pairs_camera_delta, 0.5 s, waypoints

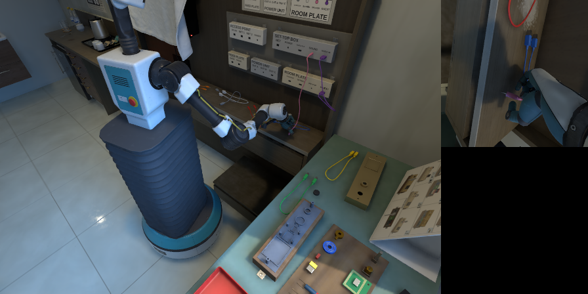R 398 -82 1339, 66 68 33, 0 -44 90, 15, tips 17 26 106, 17 69 108, 6 43 74, -10 40 66, -21 39 60. Base. Camera 1643, -7 -73 -68

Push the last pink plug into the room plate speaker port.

position x=+0 y=+0 z=-1 grip=-7 thumb thumb_x=+0 thumb_y=+5 thumb_z=+0 index index_x=+0 index_y=-5 index_z=+0 middle middle_x=+1 middle_y=+0 middle_z=-1 ring ring_x=+0 ring_y=-1 ring_z=+0 little little_x=+1 little_y=+0 little_z=-1 | base forward=+0 left=+0 turn_left=+0.0
